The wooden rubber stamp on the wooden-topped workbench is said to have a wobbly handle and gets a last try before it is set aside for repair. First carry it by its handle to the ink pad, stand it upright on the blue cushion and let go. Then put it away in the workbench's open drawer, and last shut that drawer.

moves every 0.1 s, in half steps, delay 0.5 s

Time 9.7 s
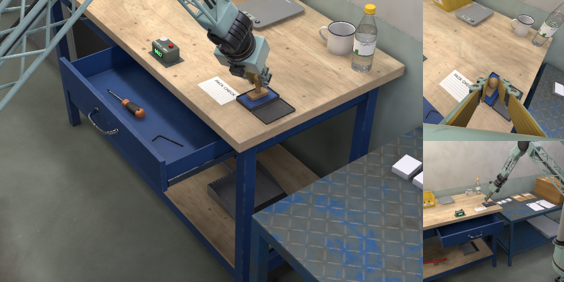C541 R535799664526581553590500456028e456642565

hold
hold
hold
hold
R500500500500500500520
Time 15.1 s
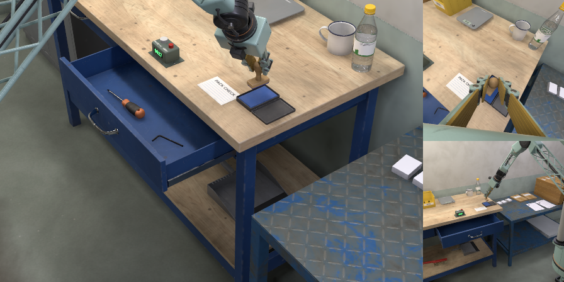C541 R535786663525583550589500455028e452635563

R488500503500502500500
R473502505500504502500
R446502510500508502500
R422504513498512504500
R399504516498514504500
R389506517498514504500
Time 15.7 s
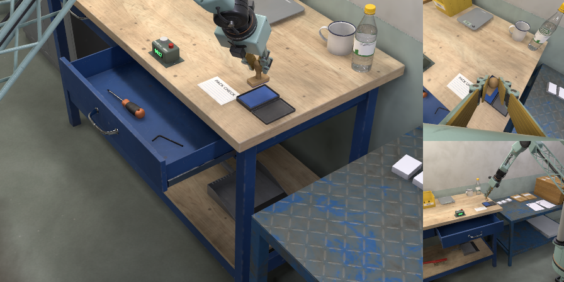C541 R535786663525583550589500455028e451634562

R385508517498514504500
R385506517500514504500
R386510515500512504500
R386512515500510502500
R386510513500510502500
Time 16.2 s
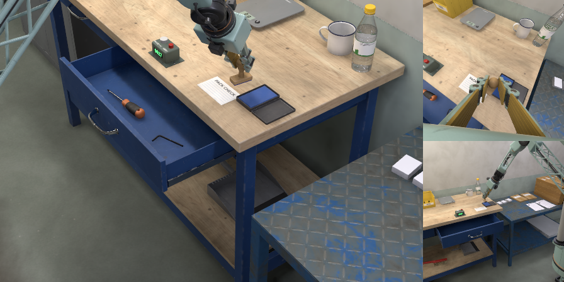C541 R520786667527583548586502448028e442630566

R387506517500510500500
R386518509500510502500
R389520515500510500500
R399534520502512500500
R404560509496512502500
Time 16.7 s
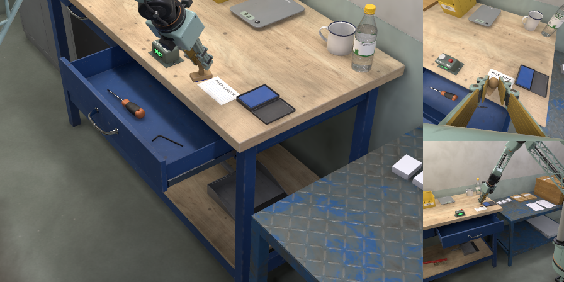C541 R491788671531584544579503438028e424623574

R428580512496512500500
R449598508498516500500
R473608507498518498500
R488608503498518498500
R496602500500516496500
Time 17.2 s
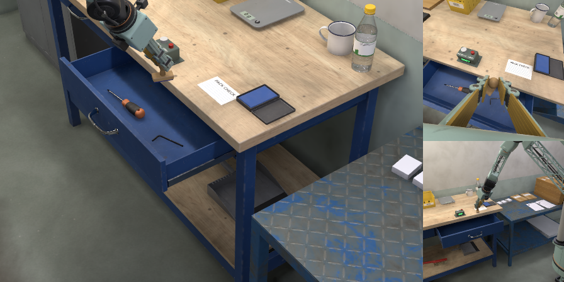C541 R463791676536583542572503431028e406622582

R500594500500510498500
R500582502
R500570500
R500554498502500500500
R500542498
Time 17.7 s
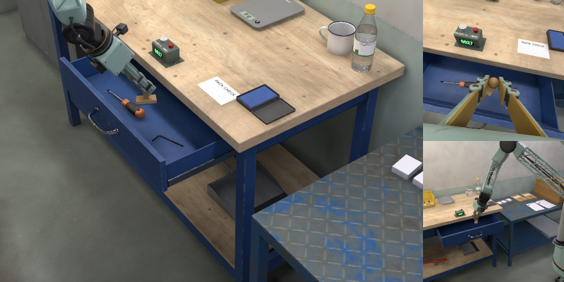C541 R451816678543584534561500421028e399639600

R500528500
R500518500
hold
hold
R500500500
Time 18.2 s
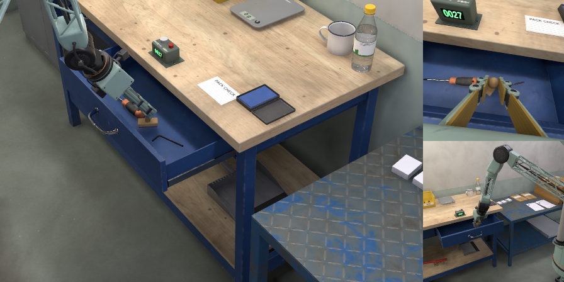C541 R451836678545583532557500418028e400656610

hold
hold
hold
R500500500500500500523
hold
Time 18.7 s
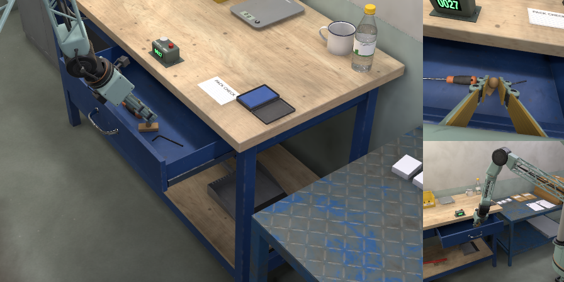C541 R451840678546583532558500418028e400659612

hold
hold
hold
hold
hold
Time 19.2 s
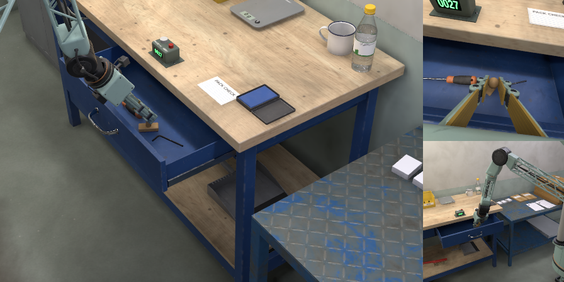C541 R451840678546583532558500418028e400659612

R496492498
R489482491
R476458483
R463436474500500500460
R449420468498500498460
R436416462496500498460
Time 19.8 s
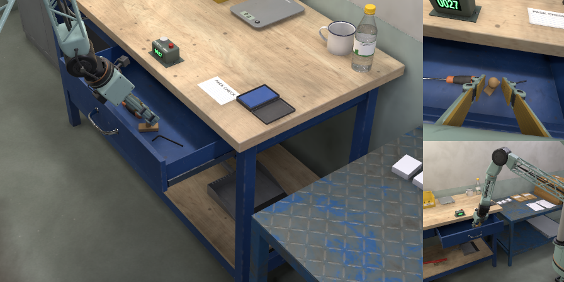C541 R451840678545583532557500418051e400659612

R420430462494502497460
R407448465492502497500
R395472470490502497500
R388490473490502497500
R390516475490502497500
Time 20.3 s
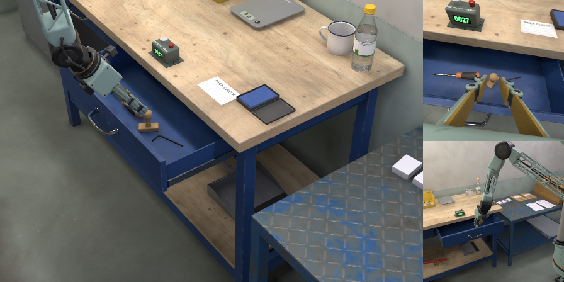C541 R442826672546583533558500419034e394647607

R396542480490500499500
R419574485490500499500
R449594492492500499500
R478600497
R496588502498500502500
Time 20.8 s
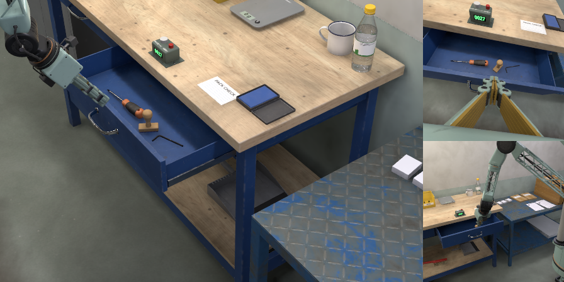C541 R417816664548583529557495418000e374634602

R502564500
R502544502
R500522502
R500508500
hold
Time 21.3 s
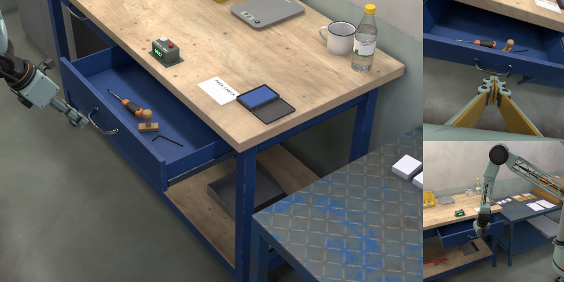C541 R403836662550583523557489418000e360649613

R500500500
hold
hold
R504498502
R507498505
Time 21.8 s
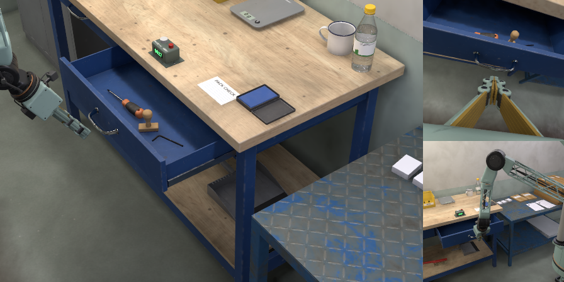C541 R403844662549584523557489419000e361658618

R513500510
R518500514
R528500519
R535500524
R545500531500500498500
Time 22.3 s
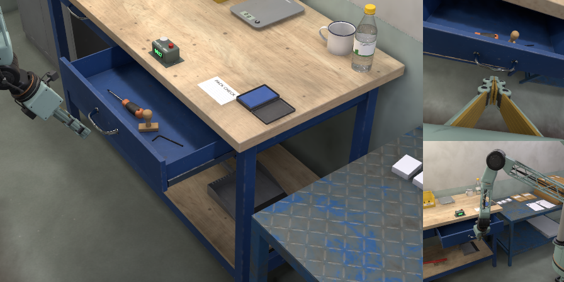C541 R403844662549584523557489419000e361658618

R556500539
R561498543
R567498546502500496500
R572498553
R576498553505500495500
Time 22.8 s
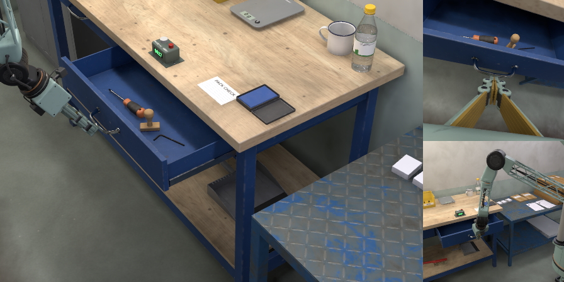C541 R409844666549584523557489419000e366659618

R576498555
R578498555505498495500
R576498553
R574498553505498495500
R569496548
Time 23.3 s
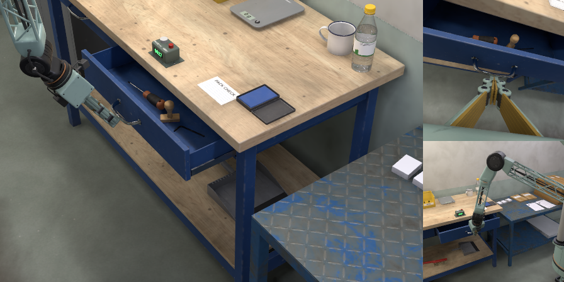C541 R426845678550584522556488418000e376663619

R565496546
R554496539504500496500
R545496531
R533496524
R524496519
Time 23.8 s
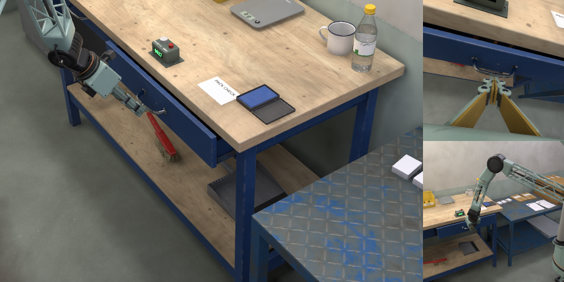C541 R445845691552582523557487419000e388669620

R516498514
R511502507
R509502505
R507500505
R507498507
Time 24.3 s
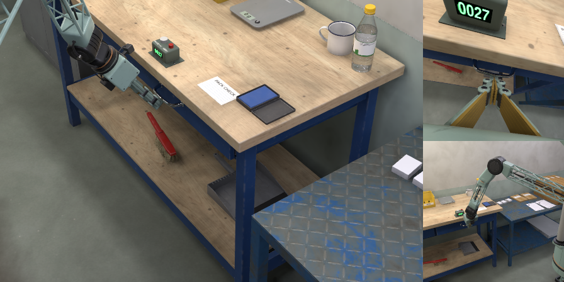C541 R457845699553581524556488418000e396674620

hold
hold
R498490500
R487482492500500498540
R465464476500500498540
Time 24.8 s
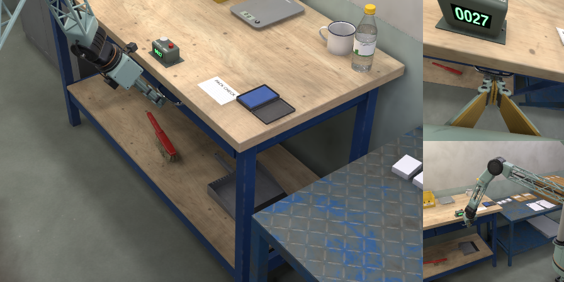C541 R459845701553581524557488418000e398676620

R444454463500500498540
R431448454500500500540
R427448449498500500540
R437452454498500502540
R448462464498502502540
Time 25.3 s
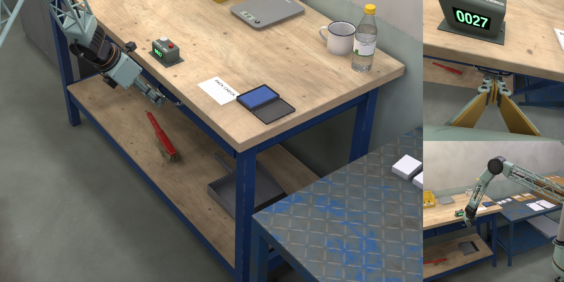C541 R457843700553581525556488418000e397674620

R467476474496502502540
R478486481496502500536
hold
hold
hold
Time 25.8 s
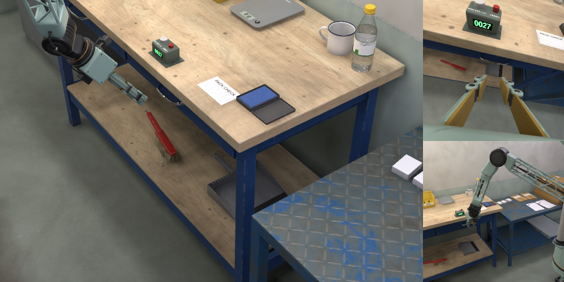C541 R441830689553580527558489419047e386658615

R498500500
hold
hold
hold
hold
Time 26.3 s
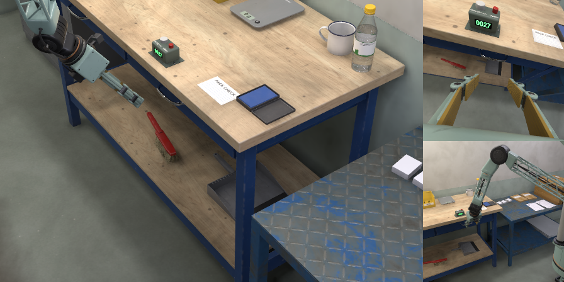C541 R437827686554581525557488419090e382653613

hold
hold
hold
hold
hold
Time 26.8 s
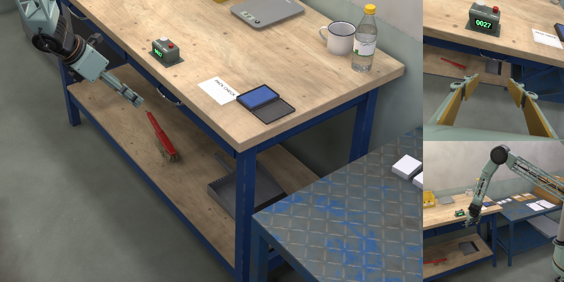C541 R437827686554581525557488419090e382653613

hold
hold
hold
hold
